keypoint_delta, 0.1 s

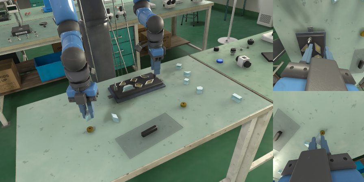R -214 486 572, 0 100 0, -100 0 1, 18. L 58 497 891, -1 100 0, 22 0 -98, 41. Base. Camera 596, -4 57 82, 100 7 0

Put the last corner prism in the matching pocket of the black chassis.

R516501551484501499518501501 L550501523497500499507500501 B500500500
